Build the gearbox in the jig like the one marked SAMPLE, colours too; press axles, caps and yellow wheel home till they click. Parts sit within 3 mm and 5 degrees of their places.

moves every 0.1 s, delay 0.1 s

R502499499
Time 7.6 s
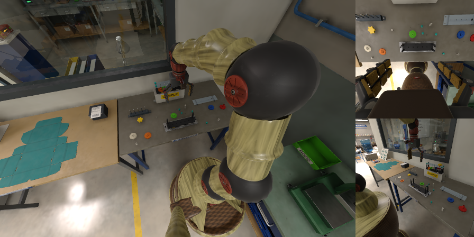C559 R501643373500600500596500530132e532534279

B503502500
R501498499 B511505500
B520510500
B526513500
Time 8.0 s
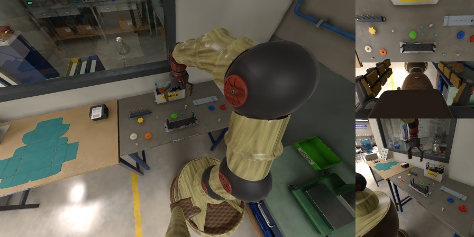C558 R500643374499600501595500530132e530534282

B528514500
B525512500
B517508500
hold
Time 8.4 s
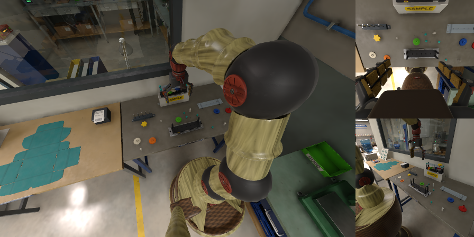C559 R502643372500600500596500530132e534534277

hold
hold
hold
hold
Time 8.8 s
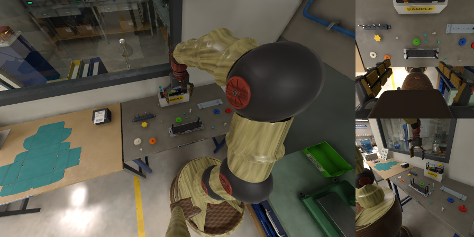C559 R501643373500600501596500530132e532534280

hold
hold
hold
hold
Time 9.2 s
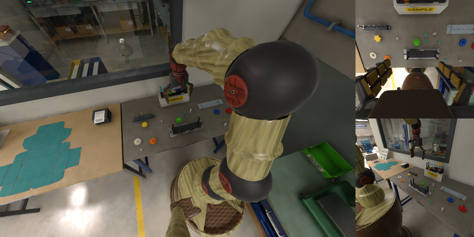C559 R501643372500600500596500530132e532534279

hold
R495499501500498500500
R487500501500496500460
R474504502500492500460
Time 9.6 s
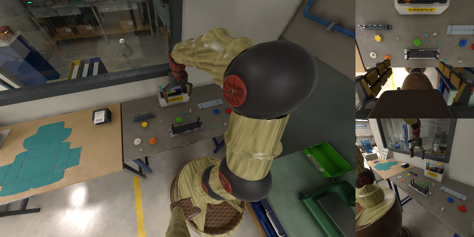C559 R498643373500600500595500532132e531534281

R465508503500487500460
R461510503500484500500
R462510503500483501500
R465510503500483501460
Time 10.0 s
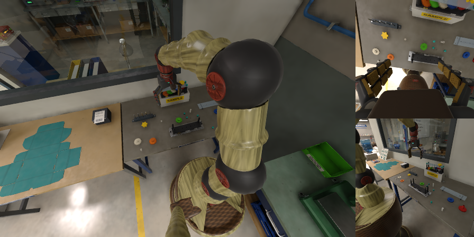C559 R482648375501600500585499552125e525537287

R468509503500482501460
R470508503501482502460
R471508502501483502460
R472508502500483501460
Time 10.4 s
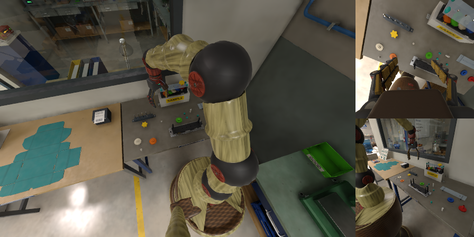C559 R468652376500600500568500573090e518540293

R472508503500482501460
R472509503500482501460
R473508502500483501460
R473508502500483501460
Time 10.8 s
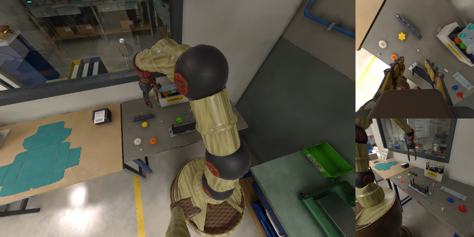C559 R455657378500600500546500589053e511545298

R473508502500482501466
R472509502501482501500
R472509503501483501500
R471509502500483501500
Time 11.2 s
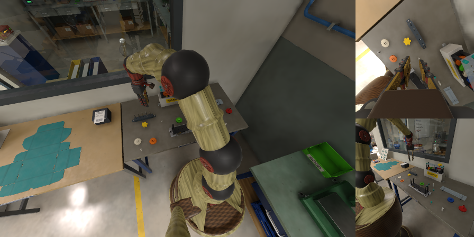C559 R442661379500600500521500598019e503550303

R471510502500483501500
R469511503500483500500
R467513503500482500500
R465515503500483501500
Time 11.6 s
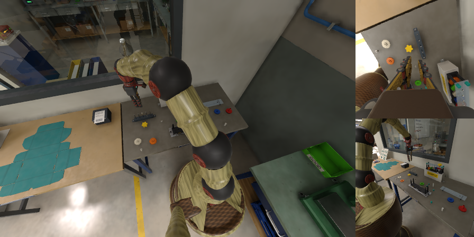C559 R426668381501600499491501600020e493557308

R466516503501484501500
R471515503501487501500
R477515502500491501500
R488512501500494501500
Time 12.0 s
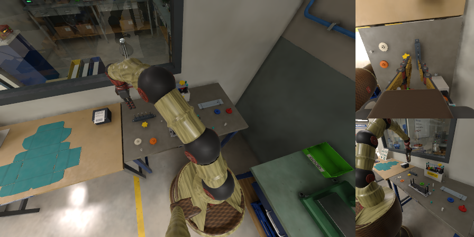C559 R415675382501600499475501597020e484566312

R497508500
R501502499
R502500499
hold
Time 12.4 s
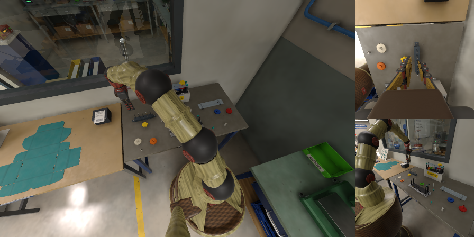C559 R414677383500600500473500596020e483567313

R501499499
hold
hold
hold
hold
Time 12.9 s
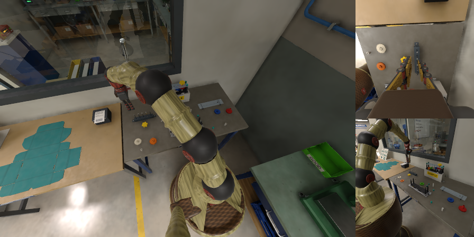C559 R414677382500600500473500596020e483567313

R503497499
R503496498
hold
R502498499
hold
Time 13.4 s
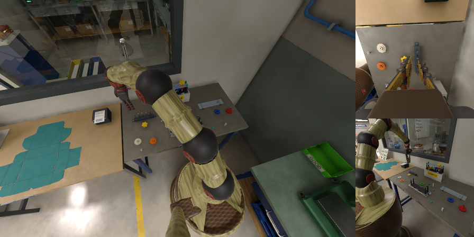C559 R414677382500600500473500596020e483567313

hold
R499506500
R497515501
R494531502
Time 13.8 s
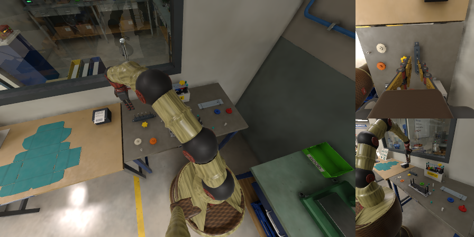C559 R413679383500600500473500596020e482569314

R491542504501501501500
R492549503
R495547502
R499540500
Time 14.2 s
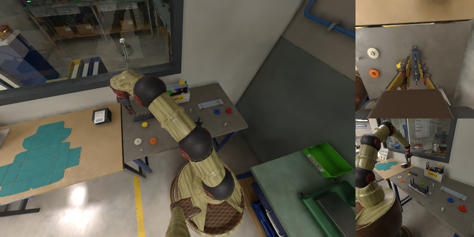C559 R410698384500600500474500596020e476580319

R500531499
R501520499
R502513499
R501505500
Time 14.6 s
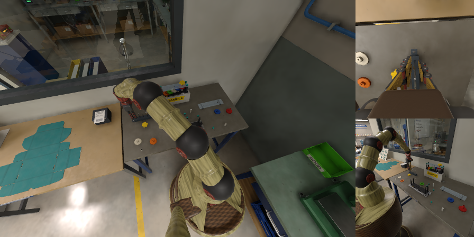C559 R410712384500600500474500596020e474586321

R501500499500500500500
hold
hold
hold
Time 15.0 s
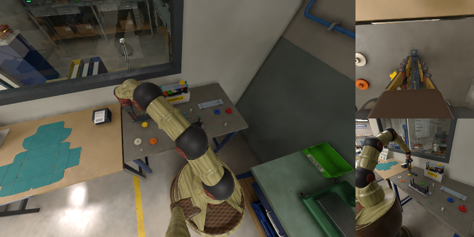C559 R409712384500600500474500596020e474586321

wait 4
R501498499500500500480
hold
hold
hold
R502498500
hold
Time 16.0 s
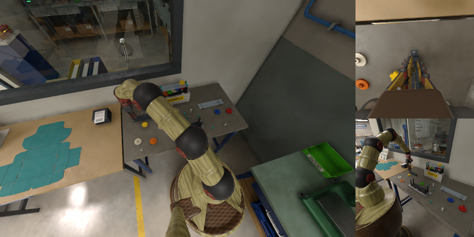C559 R409712384500600500474500596006e474586321

hold
hold
hold
hold
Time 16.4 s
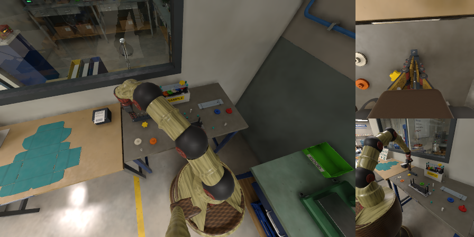C559 R410713384500600500474500596004e474586321

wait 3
R500498500
hold
hold
R501487500
R501475499
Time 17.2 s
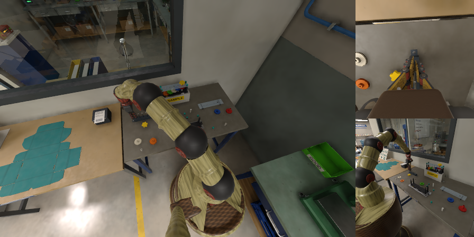C559 R409712384501600500474501596004e474586321

R501461499
R504451499
R513450496
R523454493
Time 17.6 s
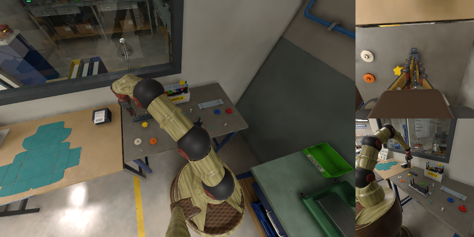C559 R410696384500600501474499596004e479575316

R535461489
R544467487
R549473486
R551479485
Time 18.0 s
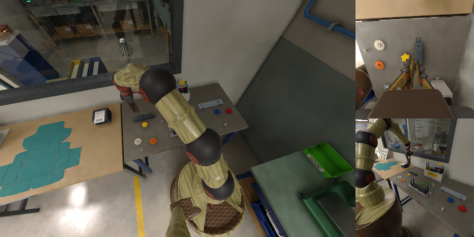C559 R425680380499600501474499596004e492560309

R552484485
R553487484
R554490484
R555494484
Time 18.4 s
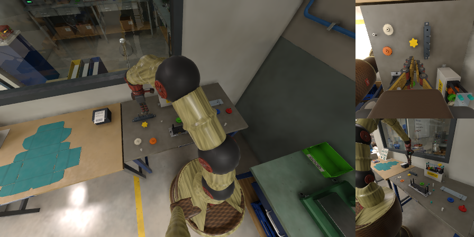C559 R450674372499600501474499596004e506549300

R555498484
R554500484
R554504484
R553509485
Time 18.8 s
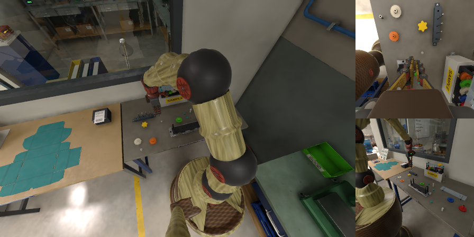C559 R470674367499600501474499596004e518543292

R552515485
R550520486
R544528487
R536534489
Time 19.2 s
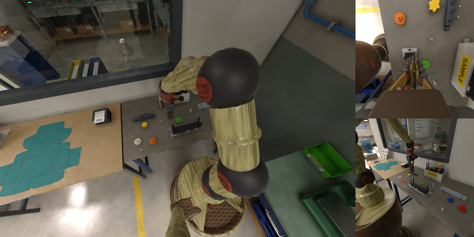C559 R493683360499600500474499596004e524542290

R524535493
R513530496
R506522498
R503513498
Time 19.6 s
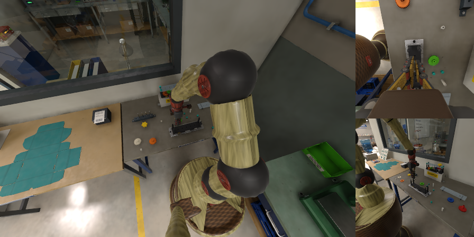C559 R499697358500600500474500596004e524546296

R502504499
R502500499
hold
hold
